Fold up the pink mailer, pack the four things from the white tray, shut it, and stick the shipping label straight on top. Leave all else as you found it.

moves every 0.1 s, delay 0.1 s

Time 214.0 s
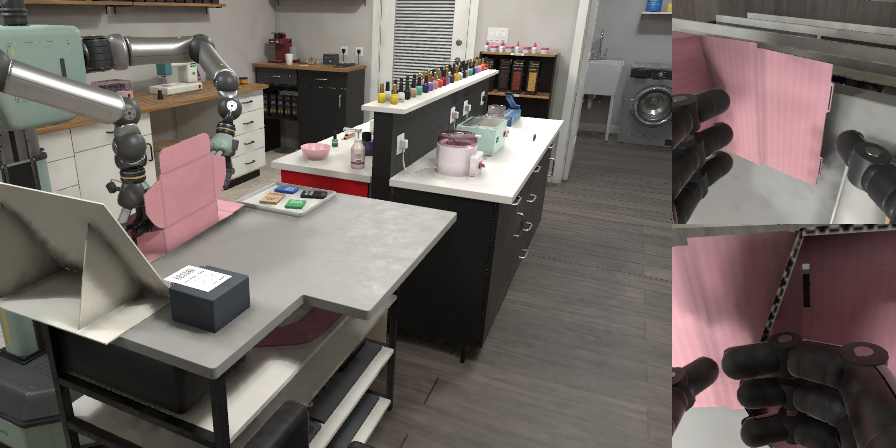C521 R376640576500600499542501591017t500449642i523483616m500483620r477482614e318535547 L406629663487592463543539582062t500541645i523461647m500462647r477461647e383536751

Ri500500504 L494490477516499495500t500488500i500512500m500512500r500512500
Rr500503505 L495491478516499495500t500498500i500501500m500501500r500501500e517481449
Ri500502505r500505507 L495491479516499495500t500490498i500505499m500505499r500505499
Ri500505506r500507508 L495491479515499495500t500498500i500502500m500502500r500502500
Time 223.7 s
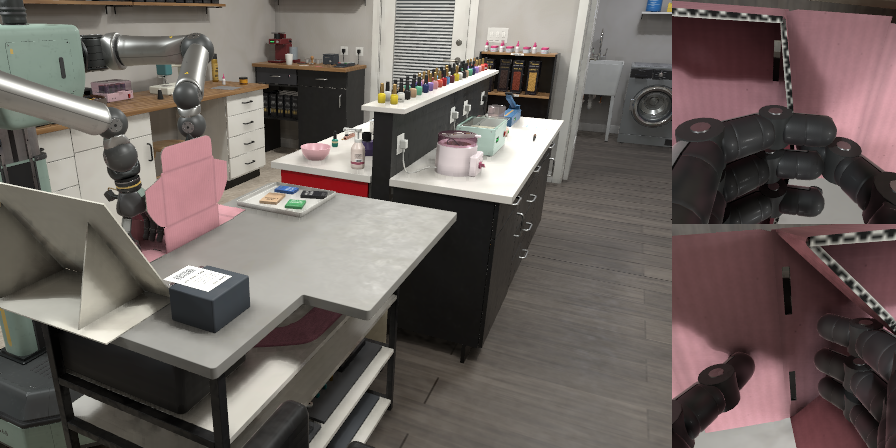C521 R377644577509599511542486590038t500472645i523529647m500527647r477530647e312540540 L401639633501600499544500590000t500517642i523516621m500514623r477517619e392535699

R493499486i500499500r500499499
R493499486r500498499
R493500486
R493500486i500498500
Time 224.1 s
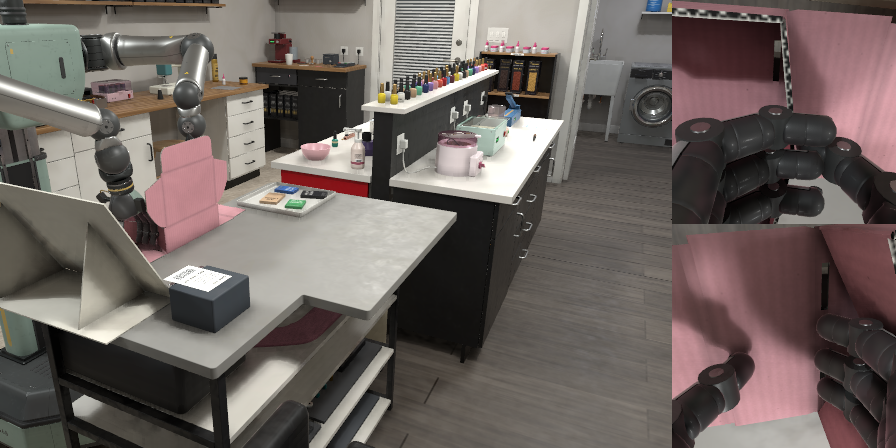C521 R374644570509599511542486590038t500472645i523529647m500527647r477528646e307539537 L401639633501600499544500590000t500517642i523516621m500514623r477517619e392535699

R493499486r500499500
R494498486
R494496487
R495490488499500501500
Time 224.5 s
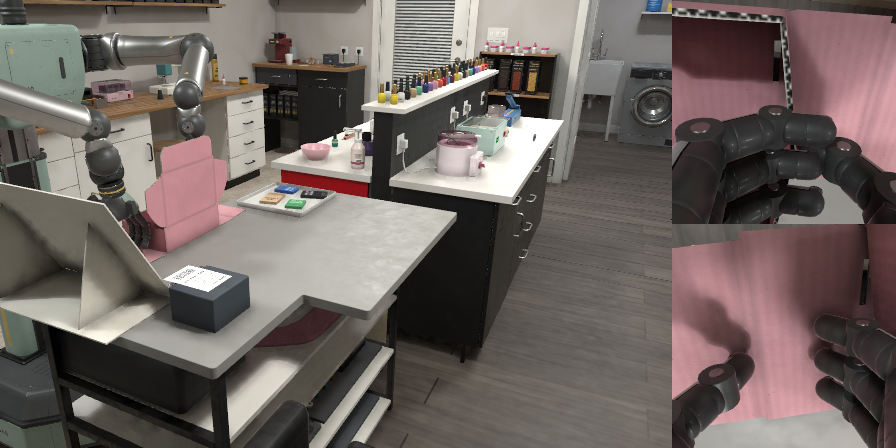C521 R371643565510599511542486590038t500472645i523527647m500527647r477528646e303539534 L401639633501600499544500590000t500517642i523516621m500514623r477517619e392535699

R497477493498500501500e499482501
R500465501496500502500e504476504
R506463512494500503500
R511469522494500505500
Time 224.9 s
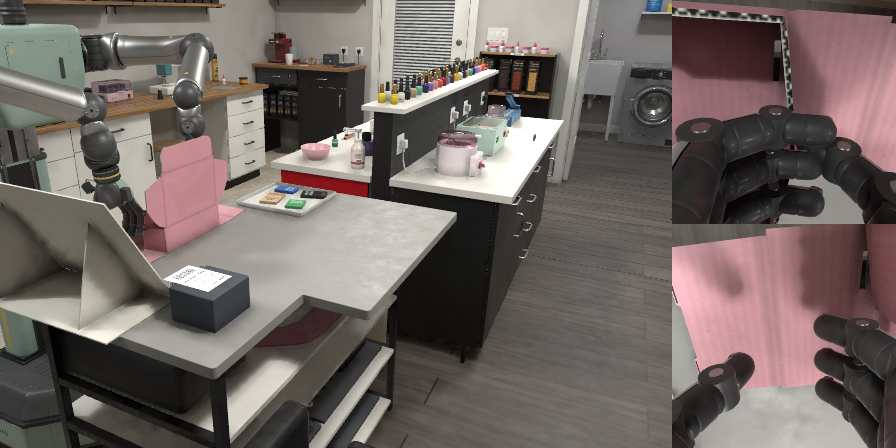C521 R371631565507600506543492590038t500472645i523527647m500527647r477527646e304530535 L401639633501600499543500590000t500517642i523516621m500514623r477517619e392534699

R515480532495500506500
R518489536496500505500
R512496524497500503500
R504499509
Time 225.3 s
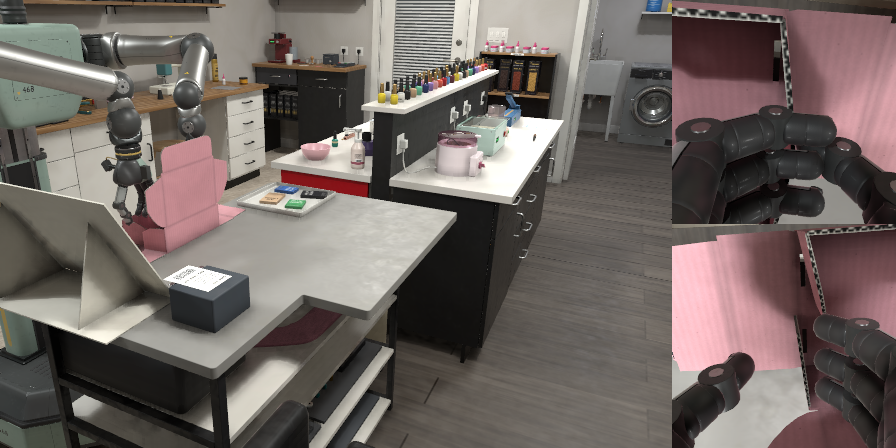C521 R377625578500600500543500590038t500472645i523527647m500527647r477527646e317527546 L401639633501600499544500590000t500517642i523516621m500514623r477517619e392534699

hold
hold
hold
hold
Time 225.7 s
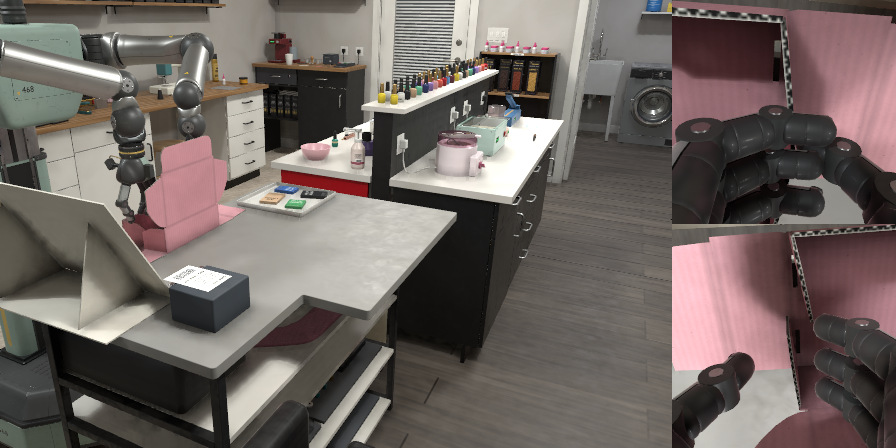C521 R377625577500600500543500590038t500472645i523527647m500527647r477527646e317527547 L401639633501600499543500590000t500517642i523516621m500514623r477517619e392535699

R501500501
R501500501
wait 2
Rt500494500i500491500m500492500r500493501
Ri500487497m500488497r500488497
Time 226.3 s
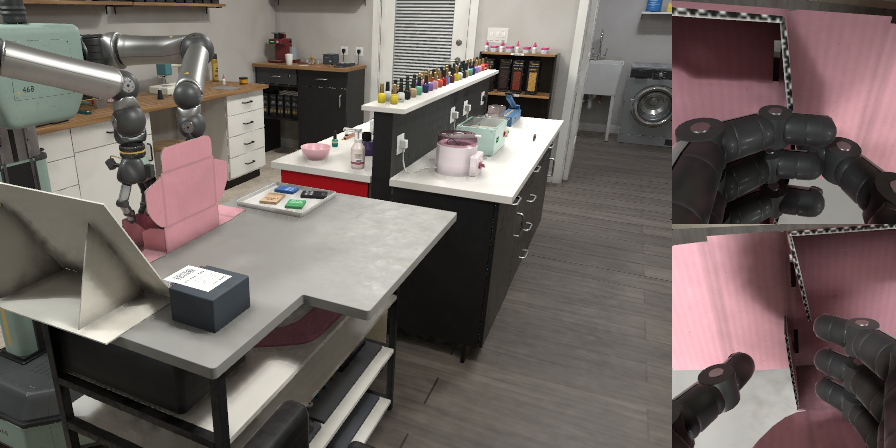C521 R378625578500600500543500590038t500472645i523527647m500527647r477527646e317527547 L401639633501600499543500590000t500517642i523516621m500514623r477517619e392535699

Ri500487497m500488497r500488497
Ri500488496m500488496r500488496
Ri500488495m500488495r500488495
Ri500488495m500488495r500488495
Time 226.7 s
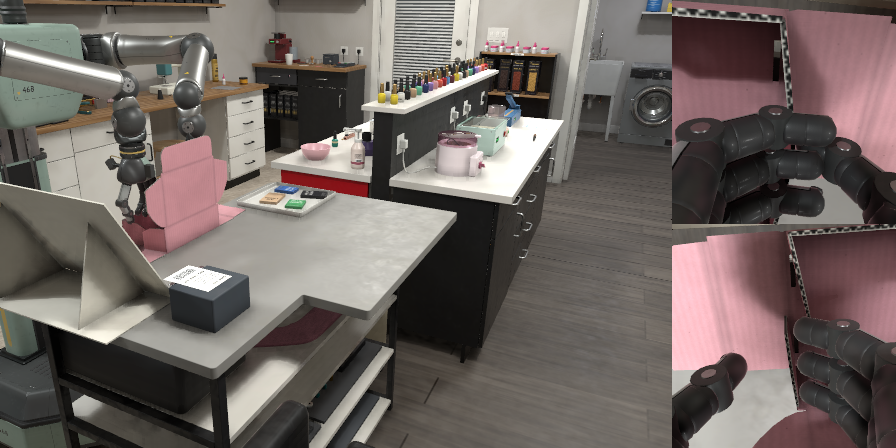C521 R378625578500600500543500590029t500466645i523512644m500513643r477514643e317527547 L401639633501600499543500590000t500517642i523516621m500514623r477517619e392535699

Ri500489495m500489495r500489495
Ri500489494m500489494r500489494
Ri500489494m500489494r500489494
Ri500490493m500490493r500490493
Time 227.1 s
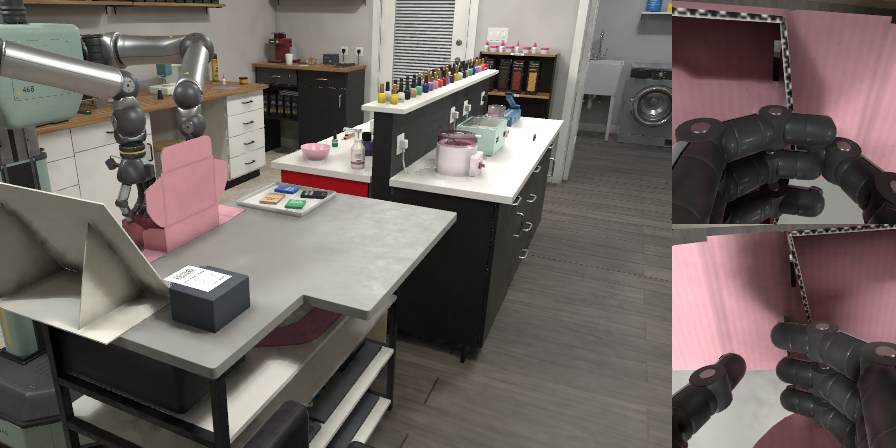C521 R378625578500600500543500590014t500466645i523497636m500498636r477498636e317527547 L401639633501600499543500590000t500517642i523516621m500514623r477517619e392535699

Ri500490493m500490493r500490493
Ri500493494m500492493r500491493
R500502501500501500500i500495495m500494494r500493494
R501511503500507500500i500497496m500496495r500495495
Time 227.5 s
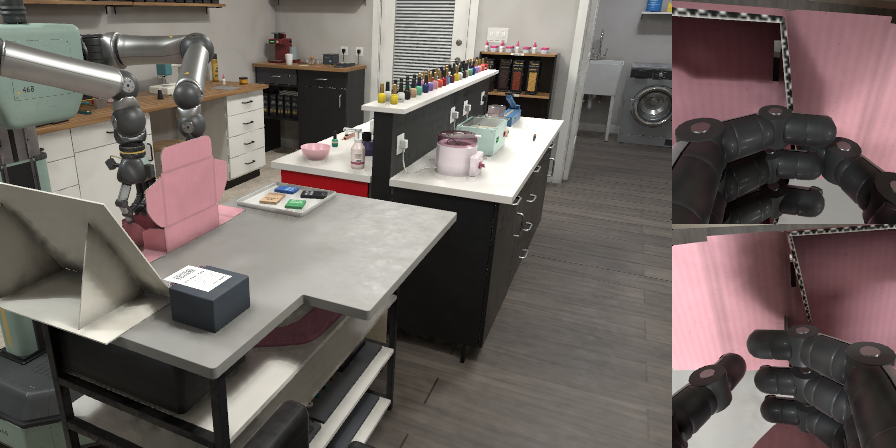C521 R378625578500600500543500590005t500466645i523488630m500489629r477489629e317527547 L401639633501600499543500590000t500517642i523516621m500514623r477517619e392535699

R503521506500512500500i500498496m500497495r500497495
R503525507500512500500i500498496e508515507
R502522505500510500500i500499496
R501516503500506500500
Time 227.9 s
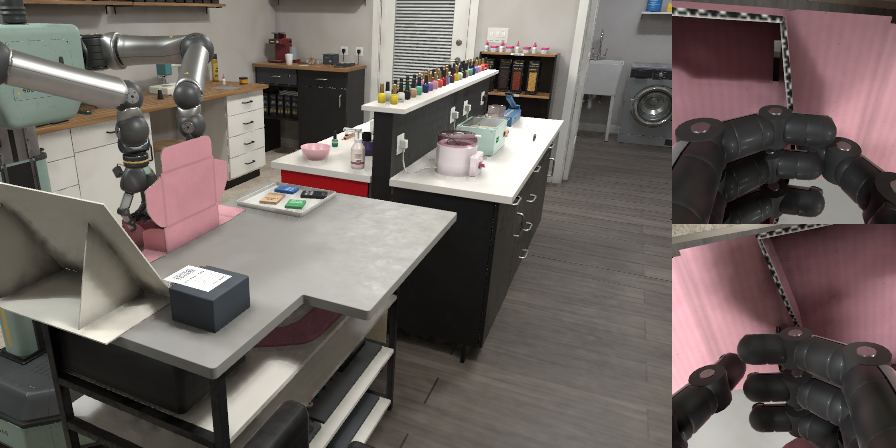C521 R379635580500600500558500582001t500466645i523485624m500485623r477485623e320533549 L401639633501600499544500590000t500517642i523516621m500514623r477517619e392535699

R500512501
R499509500500497500500
R499509500500493500500r500502502
R499510500501488500500r500505506
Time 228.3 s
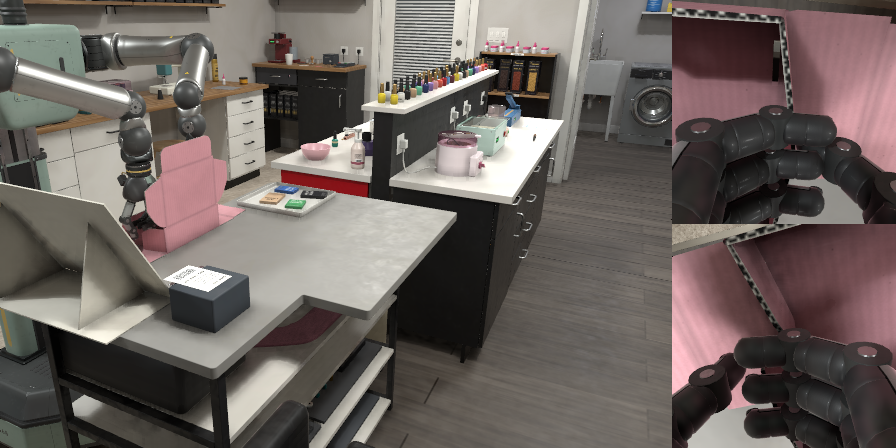C521 R379638580501600499556500583001t500467645i523485622m500485623r477481617e320535550 L401640633501600499543500590000t500517642i523516620m500514623r477517619e392535699

R499510500501485501500r500508508
R498509499500490501500t500501499i500501503r500508508
R499509499500496501500t500504498i500502505
Rt500503498i500504505
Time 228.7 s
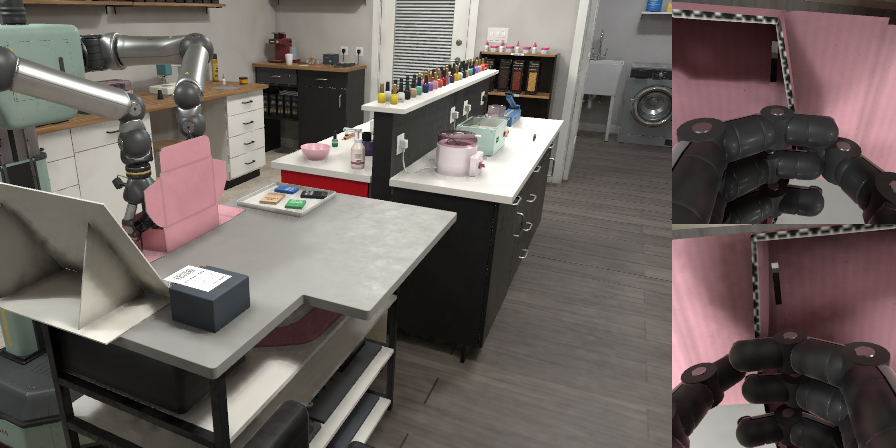C521 R379638580501600499544501590000t500467644i523483620m500485623r477480615e321535550 L401640633501600499543500590000t500517643i523517620m500514623r477517619e392535699

Ri500506507r500508509
Rt500491498i500508508
Rt500504498
Rt500519496i500509508
